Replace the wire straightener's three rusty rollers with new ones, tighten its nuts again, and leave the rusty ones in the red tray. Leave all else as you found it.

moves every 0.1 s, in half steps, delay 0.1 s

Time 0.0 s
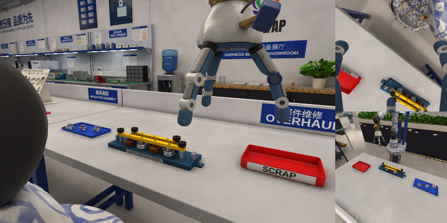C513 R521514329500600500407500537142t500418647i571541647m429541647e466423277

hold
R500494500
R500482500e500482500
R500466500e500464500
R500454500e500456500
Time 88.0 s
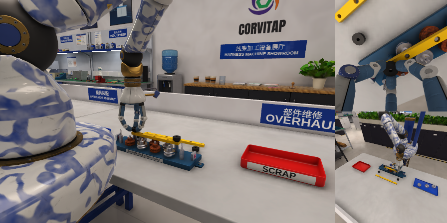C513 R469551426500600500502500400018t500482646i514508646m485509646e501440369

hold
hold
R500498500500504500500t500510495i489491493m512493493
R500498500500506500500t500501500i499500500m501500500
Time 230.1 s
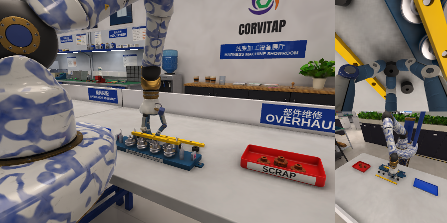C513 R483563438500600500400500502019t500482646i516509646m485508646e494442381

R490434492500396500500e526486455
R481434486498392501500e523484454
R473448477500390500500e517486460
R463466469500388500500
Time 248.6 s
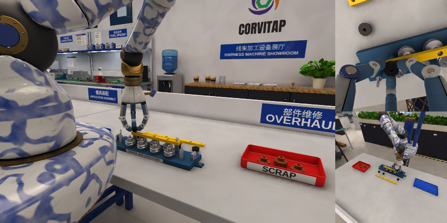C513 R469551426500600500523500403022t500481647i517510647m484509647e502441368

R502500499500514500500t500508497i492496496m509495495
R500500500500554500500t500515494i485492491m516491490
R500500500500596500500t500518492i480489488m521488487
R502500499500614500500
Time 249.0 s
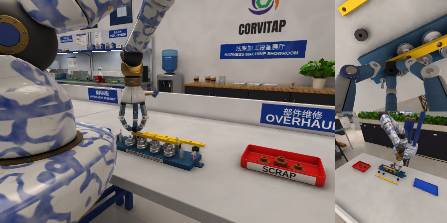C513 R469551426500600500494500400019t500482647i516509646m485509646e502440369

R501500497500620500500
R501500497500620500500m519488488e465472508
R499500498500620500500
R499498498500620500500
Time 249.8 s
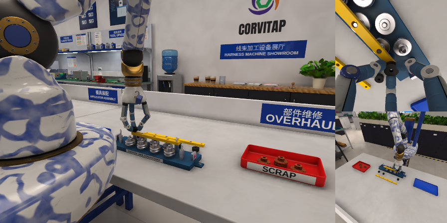C513 R469551426500600500404500527019t500482647i515509646m485508646e485428373

R499498498500618500500
R499500498500620500500
R499498498500618500500
R500498500500620500500
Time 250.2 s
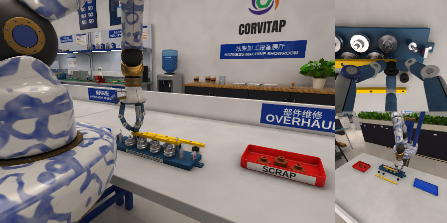C513 R469551426500600500461500592019t500483647i515509646m485509646e477425376

R498500501500620500500
R498498501500620500500
R500498500501618502500
R500500500501620502500
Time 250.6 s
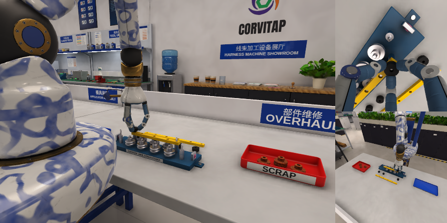C513 R469551426500600500548500588019t500483647i515509646m485508646e468423378

R500498500500618500500
R500498500499620498500
R500498500500618500500e469498508
R500498500500618500500
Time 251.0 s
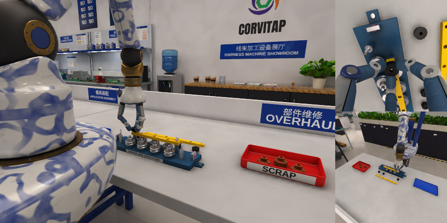C513 R468551426499600500599501517019t500483647i515509646m485508646e460422381

R500498500500618500500
R500500500500618500500
R500500500500618500500
R500498500499618498500
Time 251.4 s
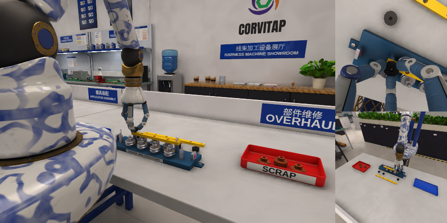C513 R468552426499600500575501434019t500483647i515509646m485508646e454422383

R502498499499620498500
R502500499500620500500e468504509
R502500499500610500500
R502498499500568500500
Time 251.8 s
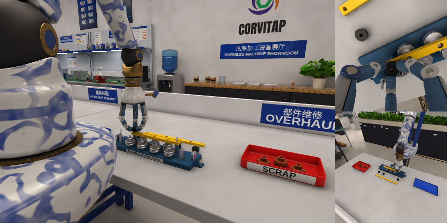C513 R468552426499600501495500400019t500483647i515509646m485508646e446423385

R500498500499524498500
Rt500514493i484490491m517491490
Rt500511495i487491493m514492493
R501498497500498500500t500509496i490493495m511494495
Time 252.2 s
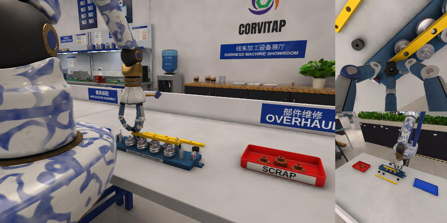C513 R468552426499600500475500403019t500483647i515509646m485508646e442423386

R501500497500496500500t500503499i496498499m504498499
R502500499500494500500t500500499i500501500m500500499
R500500500500492500500t500499500i501501500m499501500
R500500500500482500500t500499499i502501499m499501499
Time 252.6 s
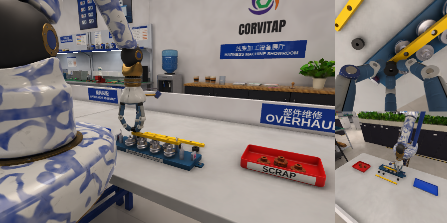C513 R468552426499600500478500402022t500481647i516510647m483508647e443423386

R500500500500444500500t500498500i502501500m499501500
R499500498500404500500t500496500i503501500m497502500
R502498499500388500500t500497500i503501500m498502500
R500498500500384500500i501500500m498502500
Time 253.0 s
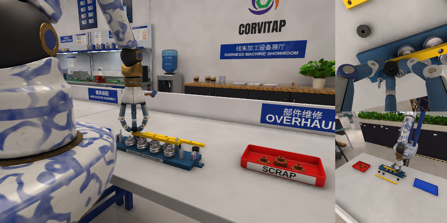C513 R468552426500600500528500404027t500478647i518511646m481510647e446423385

R500500500500382500500i501500500
R500500500500386500500
R500498500500386500500e542498488
R500498500500386500500
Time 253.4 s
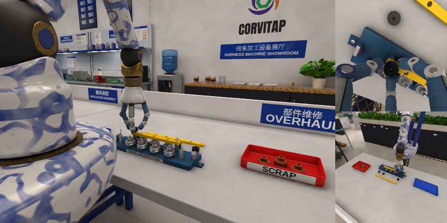C513 R468552426500600500591500460030t500477647i519511646m480511647e453422383

R502500499500384500500i501500500
R500500500498384501500
R500500500498384501500
R500500500500384500500
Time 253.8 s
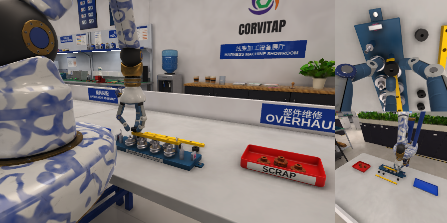C513 R469551426500600500590500544030t500477647i520511646m480511647e461422380

R500500500500384500500
R500500500500384500500
R500500500498384501500
R500500500498386501500
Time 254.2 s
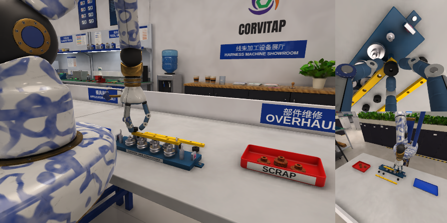C513 R469551426500600500523500597030t500477647i520511646m480511647e469423378

R500500500500384500500
R500500500501384502500e545512485
R500500500500386500500
R502500499500386500500
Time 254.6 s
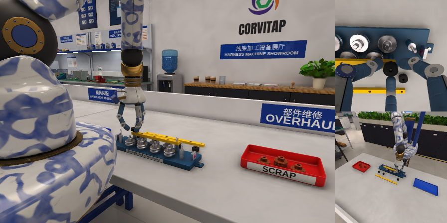C513 R469551426500600500440500580030t500477647i520511646m480511647e477425376

R499500498500386500500
R500500500500384500500
R500500500500384500500
R500500500500384500500e544526486
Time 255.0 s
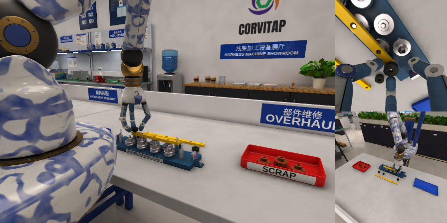C513 R469551426500600500400500506030t500477647i520511646m480511647e485428373

R500500500500384500500
R500500500500386500500
R500500500500384500500
R499500498500384500500
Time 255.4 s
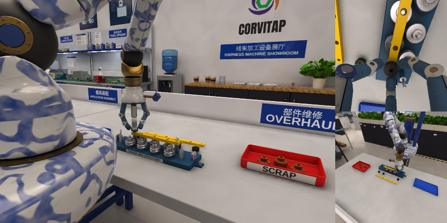C513 R469551426500600500431500428030t500477647i520511646m480511647e494434371

R499500498500384500500
R500500500500392500500e536530489
R500500500500432500500
R500500500500476500500
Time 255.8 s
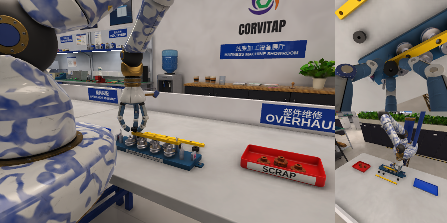C513 R469551426500600500503500400030t500477647i520511646m480511647e501440369

hold
hold
R502500499501498502500t500503500i498499500m503499500
R500500500501496502500t500505500i496498500m505498500
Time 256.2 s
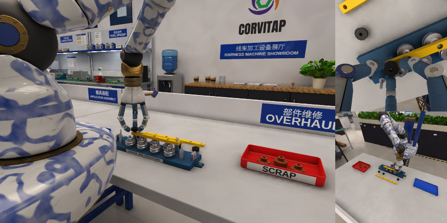C513 R469551426500600500508500400030t500477647i520511646m480511647e502441369

R500500500500500500500
R500500500500504500500t500505500i496498500m505497500
R500498500500506500500t500499500i496498500m505497500
R500498500500514500500t500503499i496498499m505497498
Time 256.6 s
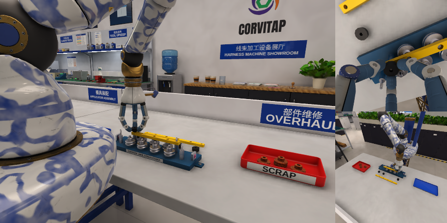C513 R469551426500600500508501400022t500481647i517510647m484510647e503441368

R500500500500552500500t500510495i489494494m512493493
R500500500500594500500t500513494i486492492m514491491
R500500500500612500500t500513494i486492492m514490491
R500498500500618500500t500514494i484491491m515488490
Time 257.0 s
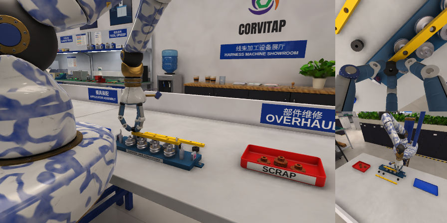C513 R469551426500600501461500408019t500482646i516509646m486510647e499438369

R502498499500618500500t500515493i483490490m517487489e466474510
R502498499500618500500t500516492i482490489m518487488
R502498499498618501500m518486488
R502498499498616501500
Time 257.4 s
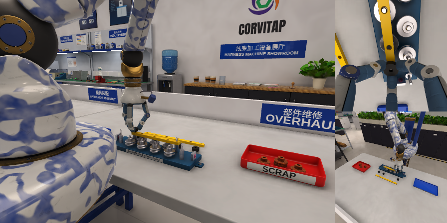C513 R469551426500600501404500472019t500482646i515509646m486510646e492432371

R502498499500618500500
R501498497499616498500
R499498498498616501500
R499498498498616501500
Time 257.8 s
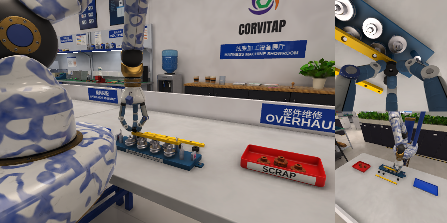C513 R469552426500600500417500555018t500483646i515509646m486510646e482427374

R501498497500618500500e466488510
R499498498500616500500i483488489
R499498498500616500500
R499498498500616500500
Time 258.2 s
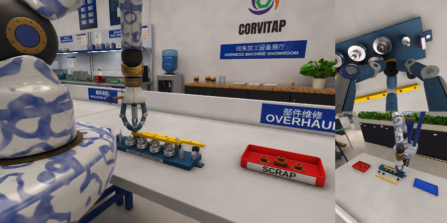C513 R469552426500600500490500599018t500483646i515509646m486510646e475424377

R499498498500618500500m517485488
R499498498500616500500
R499498498500616500500
R499498498500618500500
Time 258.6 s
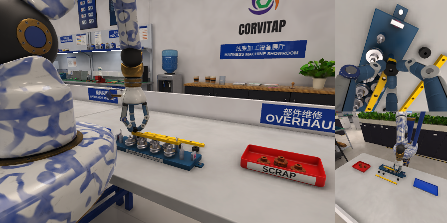C513 R469552426500600500570500571018t500482646i515509646m486509646e466422379

R499498498500616500500
R499498498500616500500
R497498499500616500500e473500506
R498498501500618500500
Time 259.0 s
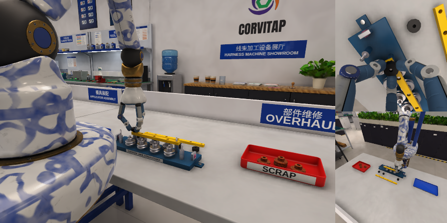C513 R469552426499600500600501491018t500482646i515509646m486509646e458422382

R500498500500616500500
R498498501500616500500
R498498501500616500500
R500498500500616500500m516483487
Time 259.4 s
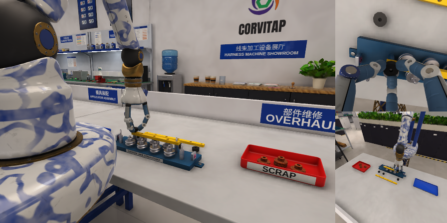C513 R468552426499600500557501418019t500482646i515508646m486510646e452422383

R500498500500618500500
R501498502499610498500
R503498501499570498500i479493489m514484489
Ri477496489m513487491
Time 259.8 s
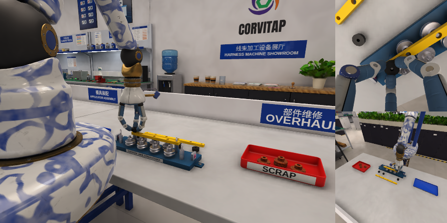C513 R468552426499600500480500402019t500483646i520504646m487507645e444423386

R503498498500504500500
Ri477498489m514485490
Rt500511494i485495492m513489492
R501500497500498500500t500504499i494499498m504496498
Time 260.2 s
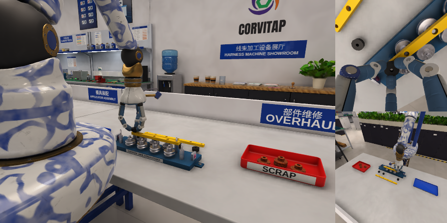C513 R468552426499600500475500403018t500483646i518504646m486508646e443423386

R501500497500496500500t500499500i501500500m500501500
Rt500499500i501501500m499500500
R502500499499502498500t500498500i502501500m499501500
R500500500i502502500m499501500
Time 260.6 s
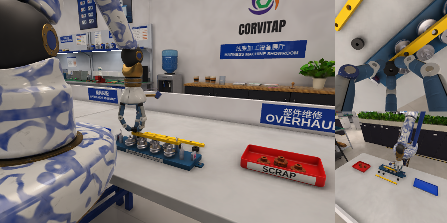C513 R468552426499600500477500403023t500480647i519504646m484509646e443423386

R500498500500498500500t500498499i502502500m498501499
R500484500500498500500
R502472499500498500500t500498500i501502500m498501500
R504468500500468500500i500504501m498501501
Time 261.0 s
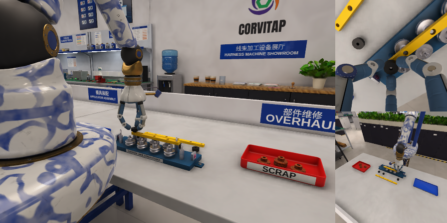C513 R468550426499600500477500403027t500478646i521506646m482510646e443423385

R506474498500432500500m498501501
R513482499500406500500i499504501
R521488499500394500500t500499500
R529492498500390500500
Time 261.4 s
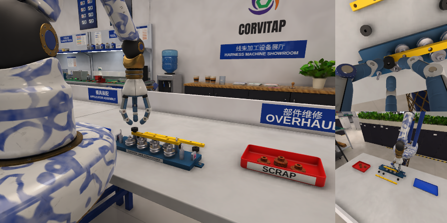C513 R471545426499600500531500405029t500477646i521510647m481511646e446419380

R536494496500390500500
R543494496500388500500
R547496496500388500500e559500484
R552498496500388500500
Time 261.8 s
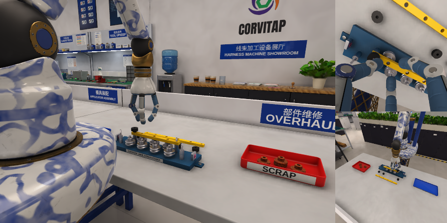C513 R479543425500600500591500459030t500476646i520511647m480511646e455419378

R555498493500388500500
R555500493500388500500
R554502496500390500500
R553504497500390500500
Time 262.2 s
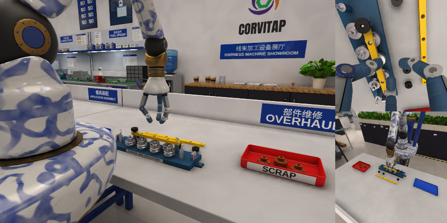C513 R491543424500600500592500540030t500476646i520511647m480511646e468420374

R552508496500388500500
R546512494500390500500
R542518495500396500500
R544538495500434500500
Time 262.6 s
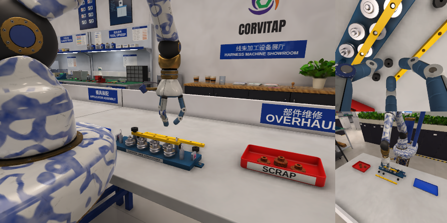C513 R501545423499600500532500595030t500476646i520511647m480511646e480423371

R547556496500476500500
R534558497
R516550499
R503528498
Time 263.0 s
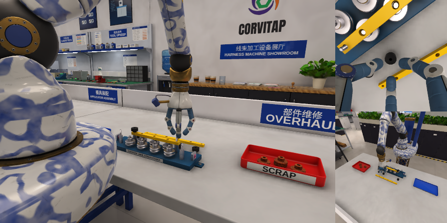C513 R510556423499600500512500599030t500476646i520511647m480511646e489431373

R500510500
hold
hold
R500514500t500498500i502502500m497502500
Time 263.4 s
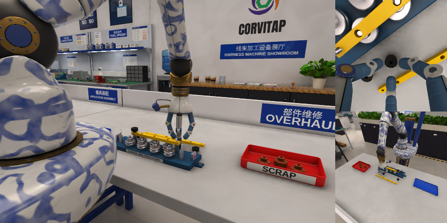C513 R510559423499600500512500599030t500476646i520511647m480511646e490433375

R499528498
R499530498m498501500
R499524498
R500514500
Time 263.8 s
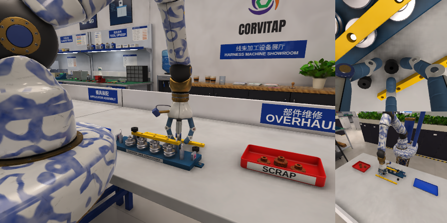C513 R510564423499600500513500599035t500475646i522513647m478513646e492436377

hold
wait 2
R500500500500498500500t500504500i495497499m504498500
R500500500500496500500
R500500500500500500500t500504500i495497500m504498500
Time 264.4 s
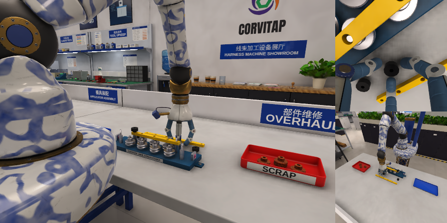C513 R510566423499600500512500599034t500475646i522513647m478513647e492437378

Rt500504500i496497500m504497500
Rt500504500i496498500m504497500
R500498500500498500500t500504500i496497500m504497500
R500498500500500500500t500501499i498499499m502499499
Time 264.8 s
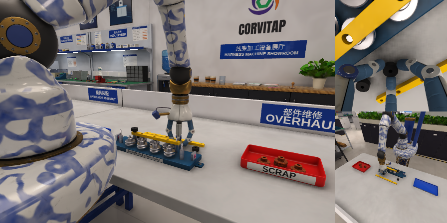C513 R510566423499600500512500599023t500480647i516509647m483510647e492437378

R500498500t500506497i491495495m509495495
R500488500500502500500t500512494i484491490m516491490
R499478498500494500500t500516492i480488488m520489488
R499470498500458500500i481489489
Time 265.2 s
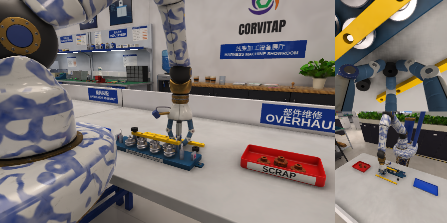C513 R510564423499600500512500599020t500481646i515508646m484509646e492437377

R500466500500420500500m518489489
R501460497500400500500
R498456494500396500500i482489489
R497454488500394500500
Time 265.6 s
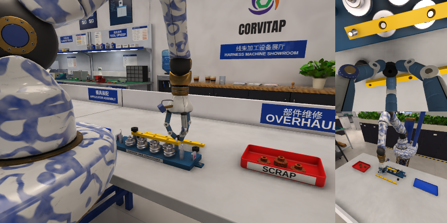C513 R510557422500600500463500593019t500482646i514508646m485509646e494433371

R498454482500394500500e519486445
R498462478500392500500
R496472474500392500500
R494482468498394501500
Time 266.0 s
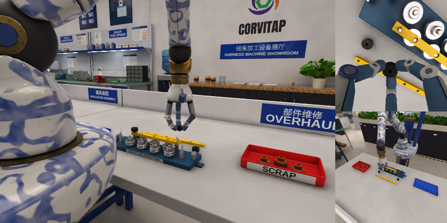C513 R509547419500600501407500537019t500482646i514508646m485509646e497430359

R494490464498392501500
R493496459500392500500
R493500459500394500500
R492504462498392501500
